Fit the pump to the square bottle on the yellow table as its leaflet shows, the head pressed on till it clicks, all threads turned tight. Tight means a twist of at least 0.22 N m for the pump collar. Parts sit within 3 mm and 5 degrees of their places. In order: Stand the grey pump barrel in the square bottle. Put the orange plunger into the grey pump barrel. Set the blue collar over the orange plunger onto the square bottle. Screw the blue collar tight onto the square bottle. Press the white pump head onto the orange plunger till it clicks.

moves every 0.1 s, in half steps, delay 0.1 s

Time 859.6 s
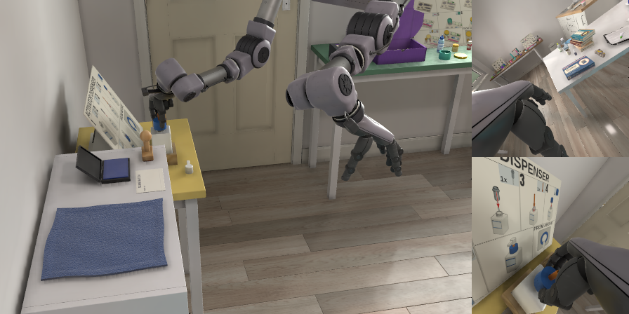C529 R437697653499600499464500593035t515521624i523571625m505570625r488543556l472540551e514648680 L572656499499600498403498474096t515512623i526395624m505394625r484394622l460398603e580601568

R502500501501508498500
R501500498500486500500i500501500
R501500498500446500500t500499500i500501500m500501500
R501502498500410500500t500497500i500503500m500503500
R502502501500392500500t500494500i501506500m500507500r500499503l500499502
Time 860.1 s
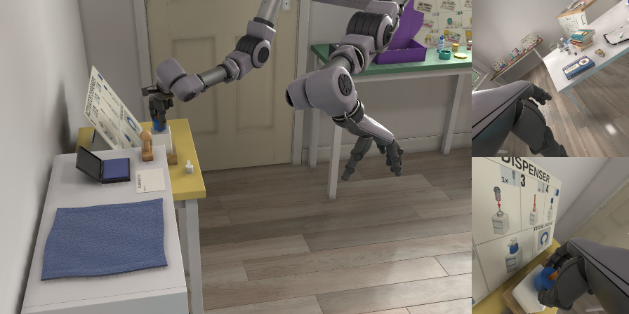C529 R437697653500600500449500586039t514519625i523573625m505573626r488543556l472540551e514648679 L572656499499600498403498474096t515512623i526395624m505394625r484394622l460398603e580601568

R502500501500386500500t501496500r500499505l501498505
R500498500500386500500r500499505l501498506
R500500500499384502500r500499505l500499505
R499500502499384502500r500499505l500500504
R501498503499384502500t500501500r500499504
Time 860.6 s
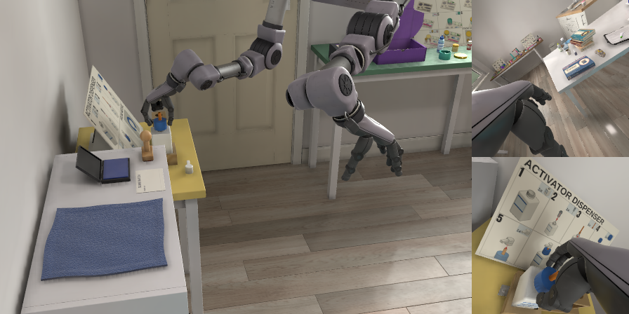C529 R437698653500600500400500503050t515514625i523579625m505579626r489541563l473538558e525656701 L572656499499600498403498474096t515512623i526395624m505394625r484394622l460398603e580601568

R500498500498386499500
R500498500498386499500
R500498500498386499500
R500498500498388499500
R498498499498388499500
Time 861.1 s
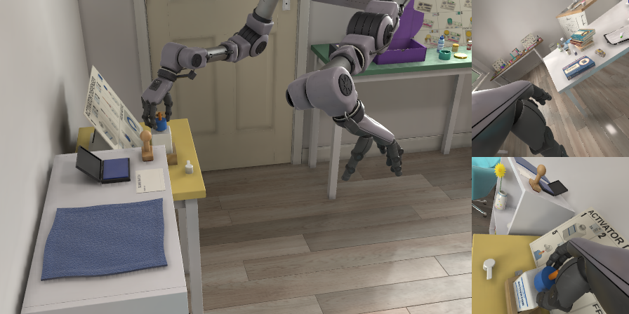C529 R438698653500600501446501416049t515515625i523579625m505579626r489540566l473538559e514652724 L572656499499600498403498474096t515512623i526395624m505394625r484394622l460398603e580601568

R498498499497388498500
R497498501498388496500
R499496502499386497500
R498496499499386497500
R501498498499390497500t500502500i500498500m500498500
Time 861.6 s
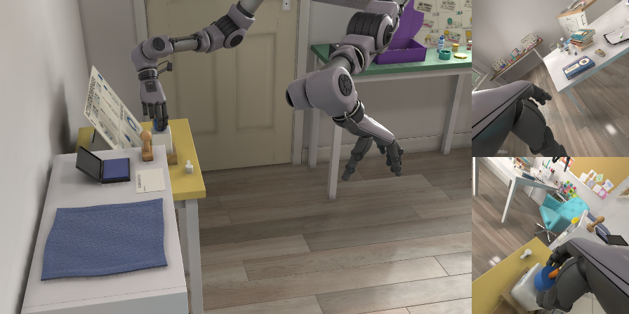C529 R437698654499600500543501410049t515515625i523579625m505579626r489540566l473538559e494643718 L572656499499600498403498474096t515512623i526395624m505394625r484394622l460398603e580601568

R501498498501408498500t500505500i500495500m500495500
R501496498501432498500m500495500
R502498501501462498500t500505500i500495500m500495500
R502498501t500504500i500495500m500495500
Rt500504500i500495500m500494500
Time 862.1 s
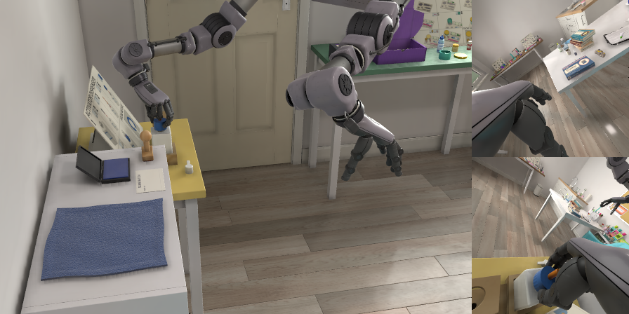C529 R437697653500600499587500450038t515520625i523573625m505573626r489540566l473538559e485635696 L572656499499600498403498474096t515512623i526395624m505394625r484394622l460398603e580601568

R500500500503500499500t500499500i500501500m500494500
Rt500504499i500498499m500499499
Rt500510498i500495499m500497498r500500498l500500499
Rt500513497i500494499r500500497l500500497
Rt501510498i500495499r500500497
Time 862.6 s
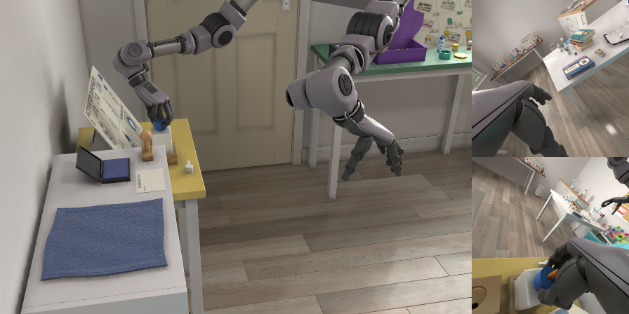C529 R437697653500600500587500450035t515521624i523572625m505570625r489540565l473538559e485635695 L572656499499600498403498474096t515512623i526395624m505394625r484394622l460398603e580601568

R500498500500504500500t501510498i500494499m500495499r500500497l500500498
R500498500500522500500r500500497l500500498
R500500500500546500500t501511498r500500497l500500498
R499502502500574500500r500501497l500500498
R500502500499596502500t502512498i499493499m500494498r500501497l500501498
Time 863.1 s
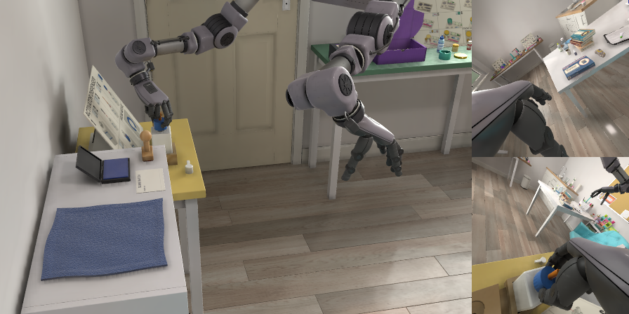C529 R437697653500600501574500432035t514521624i523572625m505570625r489541560l473538555e487637701 L572656499499600498403498474096t515512623i526395624m505394625r484394622l460398603e580601568

R502500501499608502500t502514498l500501498
R502500501497612501500t502515497i499492499m500493498r500501498l500501498
R500500500497612501500m500494498l500501498
R499500497497610501500r500501499
R502502497499612502500l500501499
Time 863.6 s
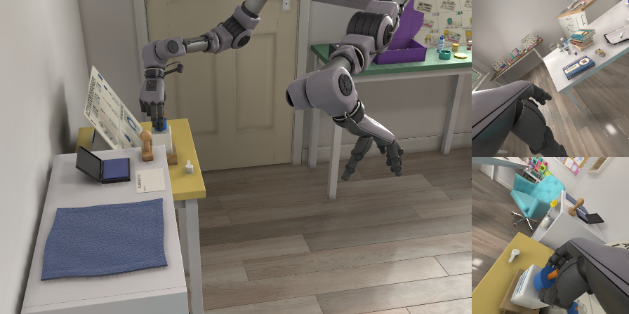C529 R437697653500600501487501401034t515522624i523572626m505570625r488542556l472540552e500645725 L572656499499600498403498474096t515512623i526395624m505394625r484394622l460398603e580601568

R499500497499610502500
R499500497499610502500
R498500499501610503500
R498502499502610501500
R499502497502610501500
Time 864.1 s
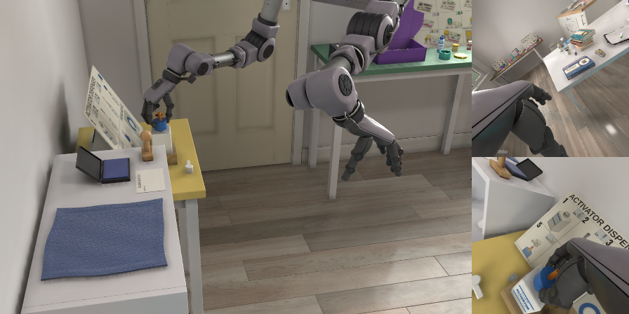C529 R437698653501600500410501456034t514522624i523571626m505570625r488543556l472540551e520655718 L572656499499600498403498474096t515512623i526395624m505394625r484394622l460398603e580601568

R499500497502612501500
R501502498502612501500
R498502499502612501500
R500502500503606502500t503511498i499494499m500495499
R501500498504572500500t501504500i500498500m500498500
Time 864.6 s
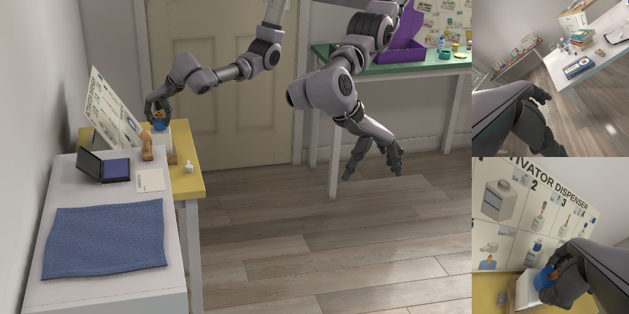C529 R437698653500600499414501551034t514522624i523571626m505570625r488543556l472540551e524655694 L572656499499600498403498474096t515512623i526395624m505394625r484394622l460398603e580601568

R501500498503536499500t500499500i500501500m500501500
R500500500501508498500
R501502498500486500500i500501500m500501500
R501502498500450500500t501499500i500501500m500501500
R500502500500416500500t501497500i500503500m500503500
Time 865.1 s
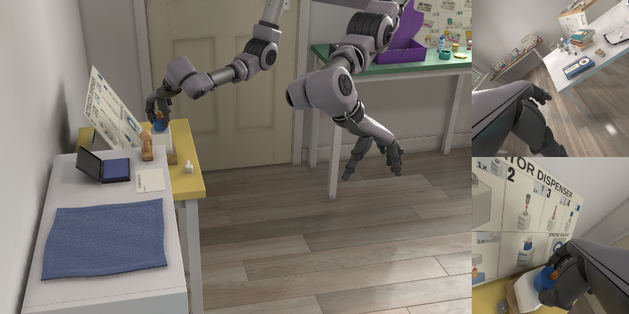C529 R437698653500600500423500564038t514520624i523573626m505572625r488543556l472540551e520653687 L572656499499600498403498474096t515512623i526395624m505394625r484394622l460398603e580601568

R501500503500398500500t500493500i501506500m500507500r500499503l500499502
R499498502500394500500t500495500m500507500r500498506l500499504
R500498500499394502500t500498500m500504500r500498507l500499504
R500498500499394502500t501500500r500499505l500499505
R502500501498394499500r500499504l500499504
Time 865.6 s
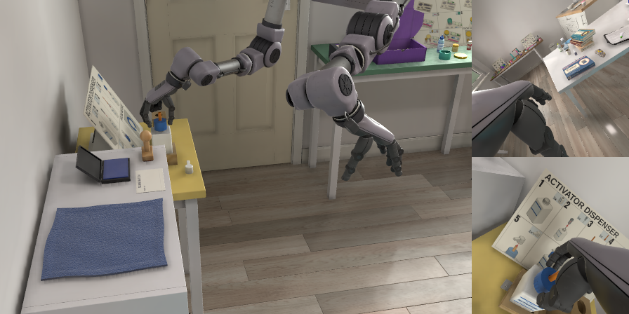C529 R437698653500600501402500479050t514514625i523579626m505579625r489540563l473539555e525657707 L572656499499600498403498474096t515512623i526395624m505394625r484394622l460398603e580601568

R500498500498394499500l500499503
R500498500498394499500l500499502
R500498500498396499500t500502500i500497500m500498500
R499498502498416499500t500505500i499494500m500495500
R497496501498438499500t500505500m500495500
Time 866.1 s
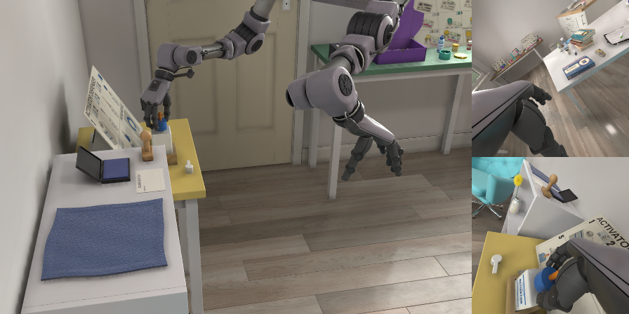C529 R437698653499600501458501409048t515515625i523577626m505578625r489540566l473537559e511651726 L572656499499600498403498474096t515512623i526395624m505394625r484394622l460398603e580601568

R500498500498464499500t500505500i499494500m500495500
Rt500505500i499493500m500495500
Rt500501500i499493500m500495500
Rt500499500i500498499m500495500
Rm500495500
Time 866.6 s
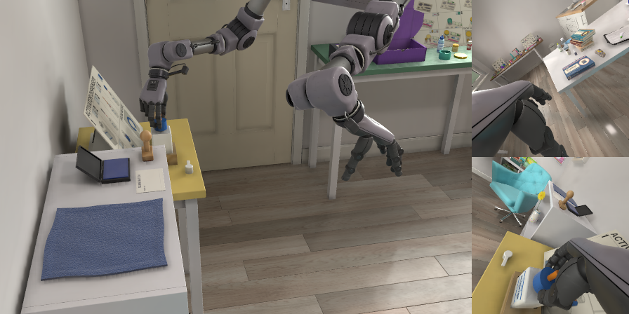C529 R437697653499600500479500402037t515518625i523570626m505570625r489540566l473537559e504647727 L572656499499600498403498474096t515512623i526395624m505394625r484394622l460398603e580601568

Rm500495500
Rt500507499i500495499m500499499
R502502501500504500500t501514498i499492499m500497498r500501498l500500498
R500502500500520500500t501522496i499489498m500493497r500500497
R500502500500542500500t502525494i499487497m500490496r500500497l500500497
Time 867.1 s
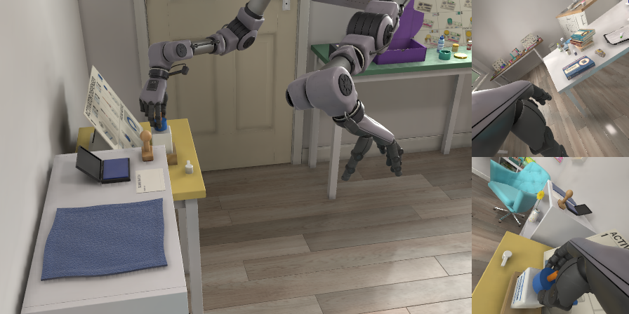C529 R437698653500600500477500403035t514519625i522569625m505568625r489540564l473537558e504647727 L572656499499600498403498474096t515512623i526395624m505394625r484394622l460398603e580601568

R500502500500570500500i499486496m500489496r500500497
R500502500500590500500t504525494i499485496m500489496r500500497l500500498
R500502500500590500500r500500497l500500498
R501502498500582500500r500501497l500500498
R500502500502570501500
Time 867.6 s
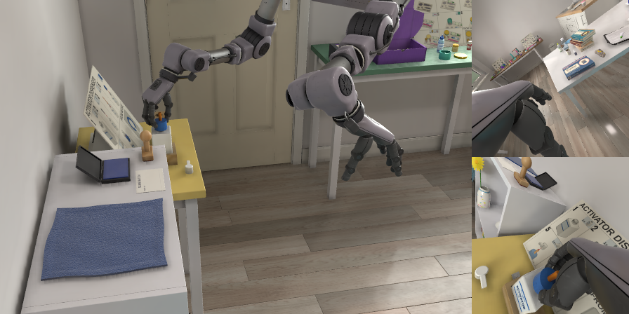C529 R437698653500600500422500437033t514520625i522568625m505568625r489540560l473537555e516653722 L572656499499600498403498474096t515512623i526395624m505394625r484394622l460398603e580601568

R501502498502562501500r500501498l500501498
R501502498502558501500
R501502498500556500500r500501498l500501498
R500502500500556500500
R500502500502558501500t506525493r500501499l500501499
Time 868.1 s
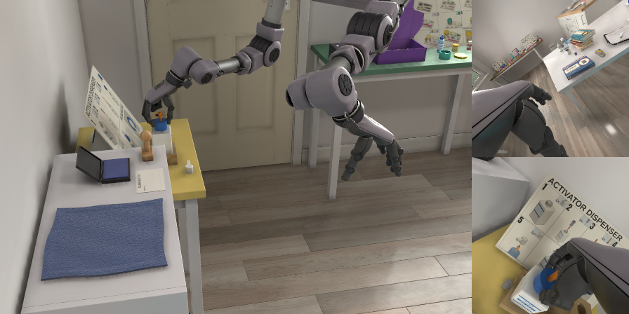C529 R437698653500600499401500486033t512520624i522568625m505568625r488542556l473539552e524657709 L572656499499600498403498474096t515512623i526395624m505394625r484394622l460398603e580601568

R501500498502558501500
R501500498500556500500t509525493r500501500l500501499
R500500500501544498500
R500500500500484500500t513525494i499487497m500488496
hold
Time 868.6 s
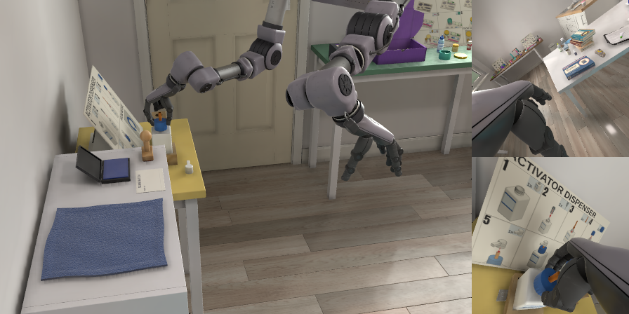C529 R437698653500600500404500527033t508520624i522567625m505569625r488543556l472540551e525656698 L572656499499600498403498474096t515512623i526395624m505394625r484394622l460398603e580601568

Rt514526494
hold
hold
hold
hold
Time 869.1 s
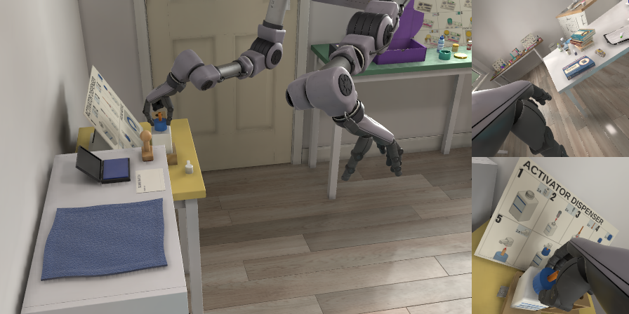C529 R437698653499600499401499513033t513519624i522568626m505567625r488543556l472540551e525657702 L572656499499600498403498474096t515512623i526395624m505394625r484394622l460398603e580601568

Rt505515498i499492498m500494498
Rt500501500i500499500m500499500
Rt500499500i500501500m500501500
R501502498500500500500
R503500499500482500500t502500500i500501500m500501500
R502500501500458500500t501500500i500501500m500501500
R501502503503432499500t501496500i500504500m500504500
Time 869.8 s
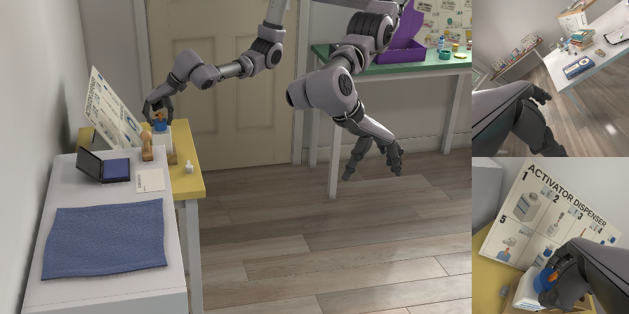C529 R437697653499600499400499504038t513517624i523570626m505569625r488543556l472540551e526657702 L572656499499600498403498474096t515512623i526395624m505394625r484394622l460398603e580601568

R499502502502412501500t501494500i501511499m500509500r500498504l500499504
R497498501500400500500t501496500i501509499r500499505
R499498502498400499500t501499500i500505500m500505500r500499505l500499505
R500498500498400499500t501502500r500499505l500499505
R500498500498400499500i500499500r500499505
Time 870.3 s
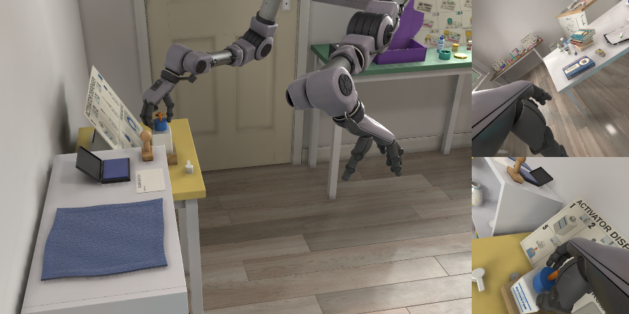C529 R437698653500600500428500431052t515513624i523580626m505578625r488542561l473538556e518654720 L572656499499600498403498474096t515512623i526395624m505394625r484394622l460398603e580601568

R497498501500398500500r500499504
R497498501500398500500t500501500l500500501
R500498500498406499500
R500496500498418499500
R500484500499448497500
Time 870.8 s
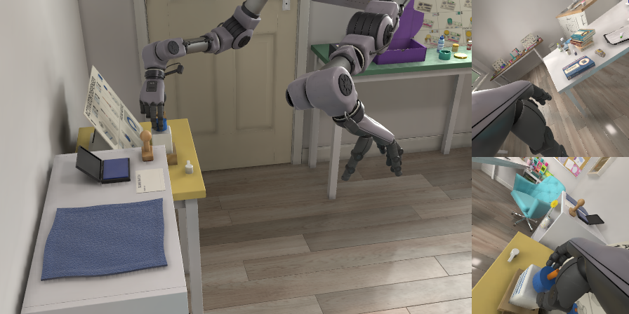C529 R437698653499600500506500400049t515514624i523579625m505579625r489540566l473538559e500645725 L572656499499600498403498474096t515512623i526395624m505394625r484394622l460398603e580601568

R505470499501478498500t500502500i500498500m500498500
R520458498501486498500t500505500i500495500m500495500
R535450495501482498500m500495500
R551454488500474500500t500502500i500499500m500499500
R566470480500468500500t501510499i500495500m500496499r500500498l500500499
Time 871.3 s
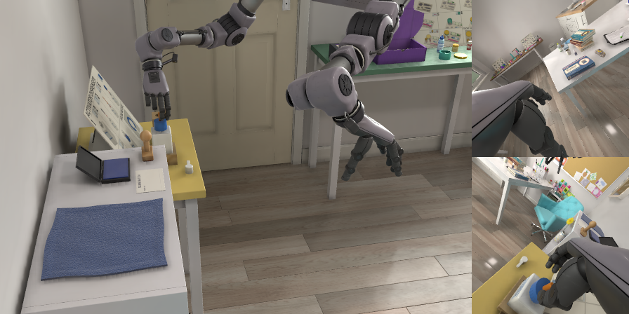C529 R442688652499600500530500405041t515519624i523575625m505574625r489540566l473538559e495642724 L572656499499600498403498474096t515512623i526395624m505394625r484394622l460398603e580601568

R574498471499464497500t500500499i500499500m500499500r500499500l500500501
R572520467501462498500t500508499i500495499m500495499r500500499l500500499
R560542463501462498500t499497500i500501500m500501500r500500501l500500501
R547556462501464498500
R533570462501464498500t500496501
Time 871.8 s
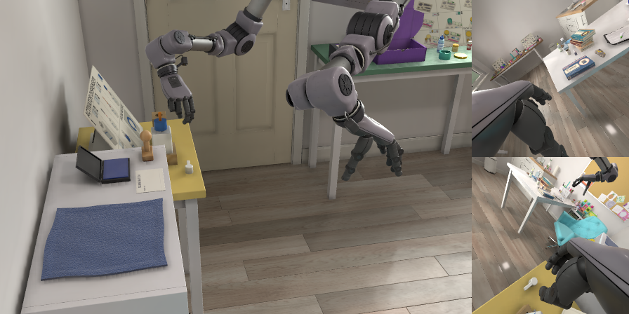C529 R459692644500600500559500419033t515523624i523572625m505572625r489540566l473538559e502648716 L572656499499600498403498474096t515512623i526395624m505394625r484394622l460398603e580601568

R520574465500464500500
R510578467500462500500
R502578469500464500500
R496574470502468501500
R492568477502476501500
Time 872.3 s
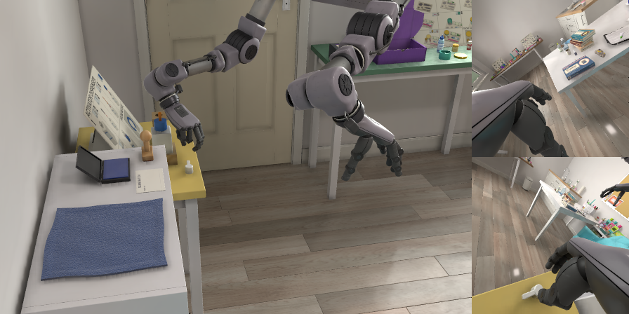C529 R463712635501600500582499442038t515520625i523573625m505573625r489540566l473538560e505648693 L572656499499600498403498474096t515512623i526395624m505394625r484394622l460398603e580601568

R493554484499484502500
R493536492
R497520498502498501500
hold
hold
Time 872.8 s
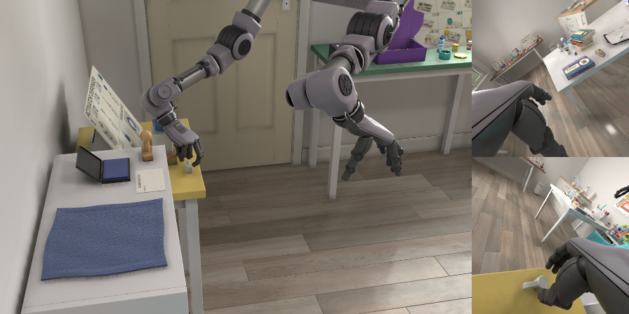C529 R461722632501600500587500451038t515520625i523573625m505573625r489540566l473538560e499640679 L572656499499600498403498474096t515512623i526395624m505394625r484394622l460398603e580601568

hold
hold
hold
R501510498
R501520498500502500500
R501522498
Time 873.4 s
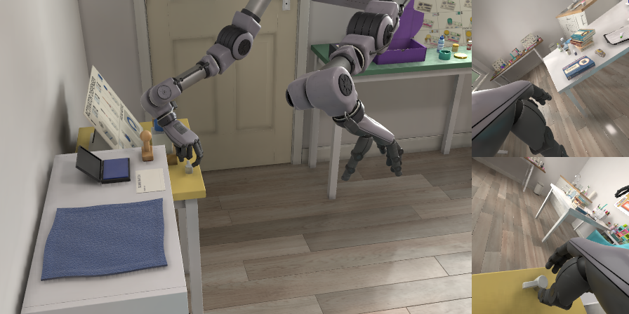C529 R461723632500600501587500451038t515520625i523573625m505573625r489540566l473538560e499640678 L572656499499600498403498474096t515512623i526395624m505394625r484394622l460398603e580601568

R500520500t500503500i500498500m500499501
R500518500t500506500i500495500m500496501
R498514499t500506500m500495500
R498508499t500506500i500495500m500494500
R500502500t500505500i500495500m500494500
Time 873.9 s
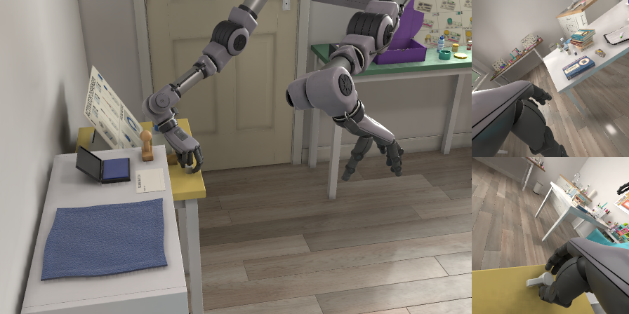C529 R461728632500600500587500450029t515525625i522569625m505570626r489540566l473538560e495634673 L572656499499600498403498474096t515512623i526395624m505394625r484394622l460398603e580601568

Rt500505500i500495500m500495500
Rt500500499i500499500m500494500
Rm500494500
Rt501507499i500496499m500498499
Rt501516496i499492498m500496497r500500498l500500498
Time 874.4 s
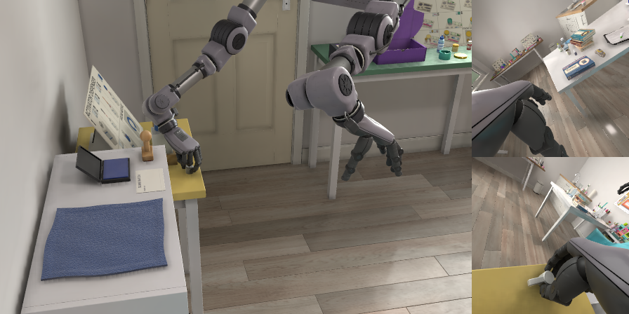C529 R461728632500600500587500450022t515527624i522566626m505562626r489540566l473538560e494633672 L572656499499600498403498474096t515512623i526395624m505394625r484394622l460398603e580601568

Rr500500497
R500498500t502519494i499490497m500493496r500500497l500500497
R494480503500504500500t504529489i499484495m500487494r500500497
R489460507500508500500t505536484i498480493m500483492r500500497l500500498
R486440517500518500500t505538481i498478491m500482491r500500497l500500498
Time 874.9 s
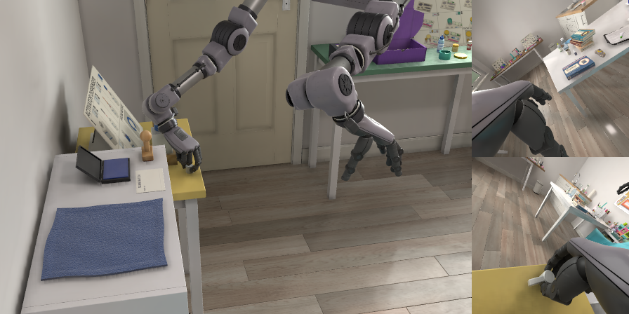C529 R461727632500600500586500449018t515531624i522565625m505563625r489540562l473538557e496636675 L572656499499600498403498474096t515512623i526395624m505394625r484394622l460398603e580601568

R480426519500530500500t506542478i498476490m500480490r500500497l500500498
R475420523500538500500t508545474i498474489m500478488r500501497l500500498
R473420524498540499500l500501498
R472420525498540499500r500501498l500501498
R471422527500540500500r500501498l500501498
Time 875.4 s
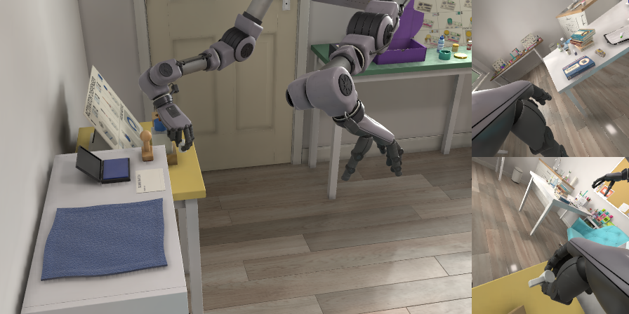C529 R455708637500600500570500429016t513532624i522564625m505562625r488541558l473538554e501647695 L572656499499600498403498474096t515512623i526395624m505394625r484394622l460398603e580601568

R468424528500540500500
R467426530498540499500
R463426532499540497500r500501500l500501499
R463430532499538497500
R461436533500536500500
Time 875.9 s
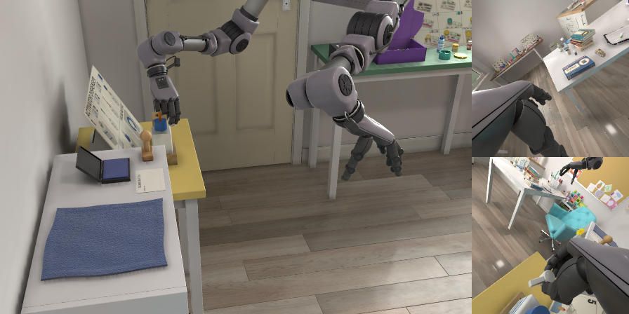C529 R447689645500600500541500409016t513532624i522565625m505562625r488542556l472539551e497645715 L572656499499600498403498474096t515512623i526395624m505394625r484394622l460398603e580601568

R460446534500530500500
R466466531500518500500
R473484524500512500500
R486498513500530500500
R495502504500554500500
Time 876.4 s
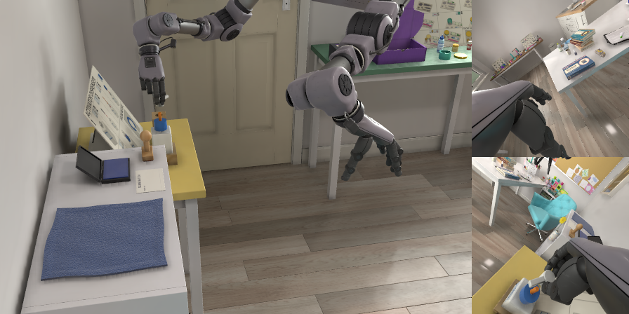C529 R438677652500600500519500402016t513532624i522565625m505562625r488543556l472540551e491639728 L572656499499600498403498474096t515512623i526395624m505394625r484394622l460398603e580601568

R502502501500574500500
R501500498500578500500
R501500498499564502500
R500500500499544502500t510544474i498473488
R500500500500522500500
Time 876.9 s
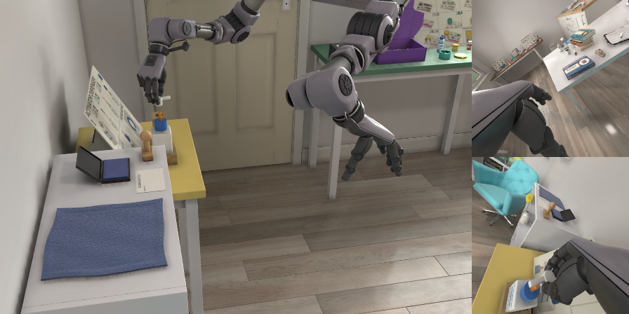C529 R438677653501600500463500407016t513532624i522565625m505562625r488543556l472540551e500643733 L572656499499600498403498474096t515512623i526395624m505394625r484394622l460398603e580601568

R500500500500508500500
hold
hold
hold
hold
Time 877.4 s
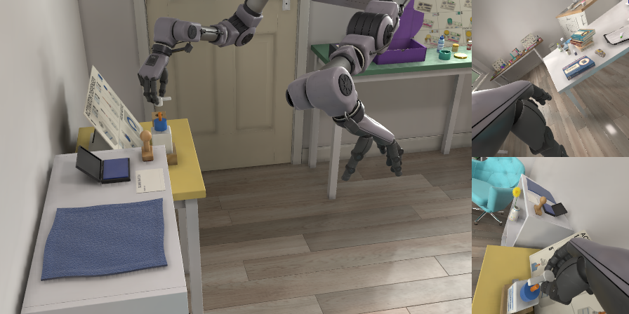C529 R438677653501600500453500412016t515532624i522565625m505562625r488543556l472540551e503645732 L572656499499600498403498474096t515512623i526395624m505394625r484394622l460398603e580601568

R499508502502504501500
R499518502502510501500
R501528503500514500500
R501530503500516500500
R501526503
R500522500500504500500
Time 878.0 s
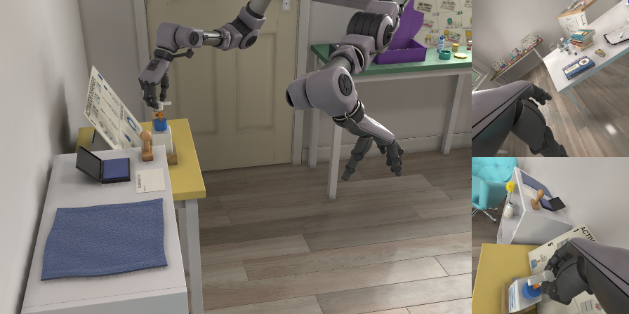C529 R438682654500600500446500416016t516532624i522565625m505562625r488543556l472540551e507648730 L572656499499600498403498474096t515512623i526395624m505394625r484394622l460398603e580601568

R499518502
R499518502
R502518501
R503522502
R505524503
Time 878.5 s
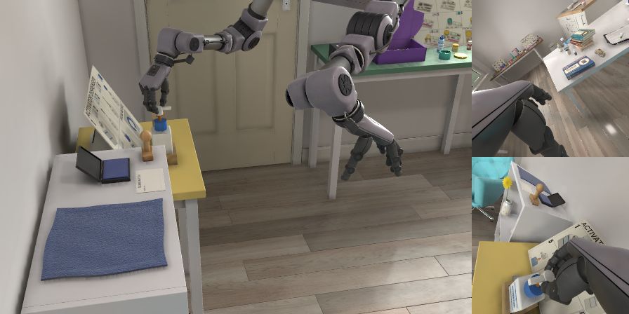C529 R437686654500600500444500417016t516532624i522565625m505562625r488543556l472540551e508649729 L572656499499600498403498474096t515512623i526395624m505394625r484394622l460398603e580601568

R505528503t507544475m500479490
R507530504t506545474i498474489m500479489
R507532504
hold
R507524504
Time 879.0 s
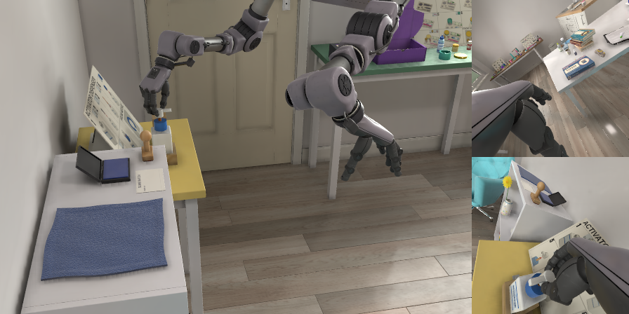C529 R437688653499600500444499417016t514532624i522564625m505561624r488543556l472540551e509649729 L572656499499600498403498474096t515512623i526395624m505394625r484394622l460398603e580601568

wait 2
R505518503
R505512503t505536483i498481493m500484492
R503508502t501513496i499493498m500494498
R502506501t500499500i500501500m500499500
R502504501m500500499
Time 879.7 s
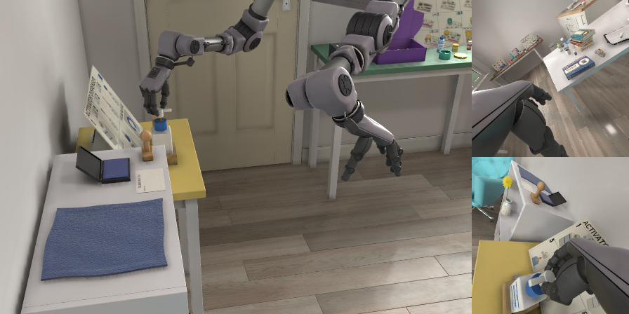C529 R437688653500600500444500417017t514531624i522565625m505562625r488543556l472540551e509649729 L572656499499600498403498474096t515512623i526395624m505394625r484394622l460398603e580601568

Ri500501500m500501500
R502504501t500501500i500501500m500501500
Rt500498500i500503500m500503500
Rt500493500i501507500m500507500r500499503l500499502
Rt501490500i501509500m500511500r500498506l501498505
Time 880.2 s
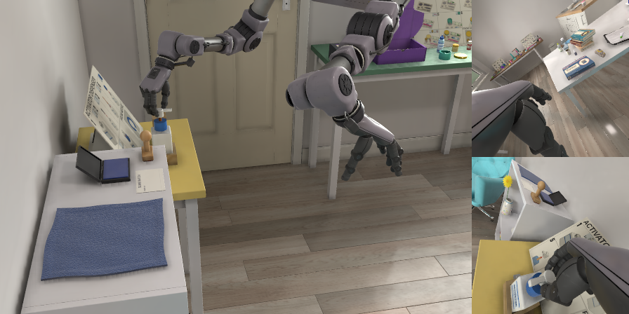C529 R437688654500600500444500417023t514528624i522567625m505564625r488543556l472540551e509649729 L572656499499600498403498474096t515512623i526395624m505394625r484394622l460398603e580601568

Rt501490500i501509500m500510500r500497507l501498506
Rt500494500i500505500r500499505l500499505
Rt500498500i500501500r500500504l500500503
R500498500i500499500m500500501l500500502
R500488500
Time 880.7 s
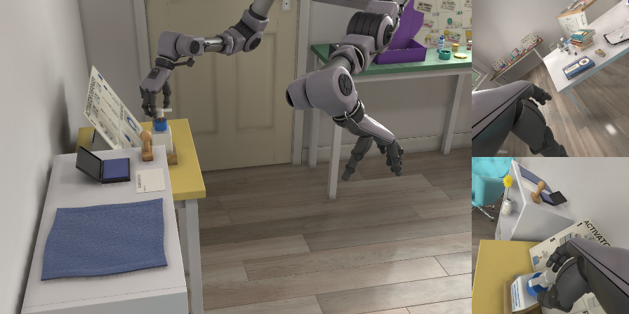C529 R438688654500600500444500417045t515517624i523577625m505576625r489540564l473538558e509649729 L572656499499600498403498474096t515512623i526395624m505394625r484394622l460398603e580601568

R502476501
R506470501
R515470502502500504500t500498500i500501500m500502500
R532472504507500511500t500495500i500505500m500505500
R552472506511500518500t500492500i501507500m500508500
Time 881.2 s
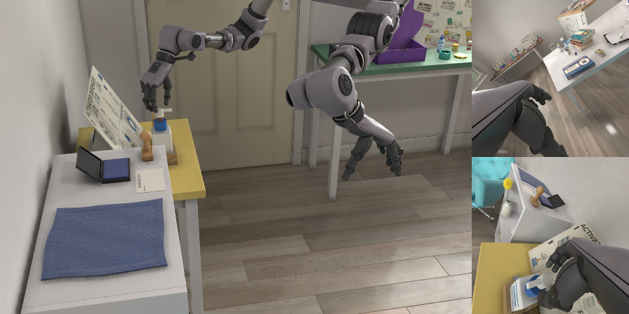C529 R439682654499600501444500417045t515517624i523577625m505576626r489540565l473538559e509649730 L572656499499600498403498474096t515512623i526395624m505394625r484394622l460398603e580601568

R571474508515500522500t500494500
R582474510517500526500i500503500
R580478509517500526500
R575482510517500523500
R557488509513500514500
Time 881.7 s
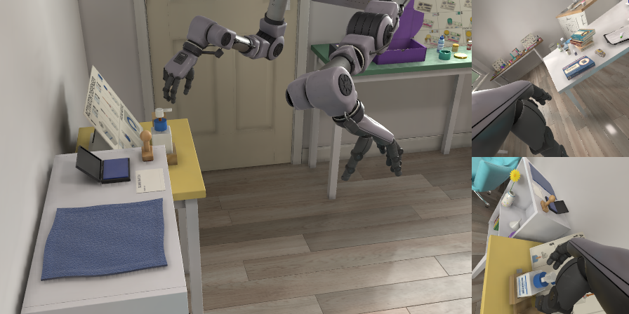C529 R456675656479597513444499417059t515510624i524584625m505584626r489540565l473538559e532657723 L572656499499600498403498474096t515512623i526395624m505394625r484394622l460398603e580601568

R542490508508500507500
R520496505
R508500502502500501500
R500500500
hold
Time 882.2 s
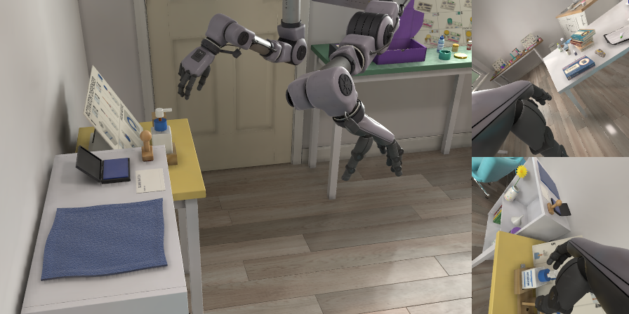C529 R465673658472594519444500417059t515510624i524584625m505584626r489540565l473538559e548658715 L572656499499600498403498474096t515512623i526395624m505394625r484394622l460398603e580601568

hold
hold
hold
hold
hold
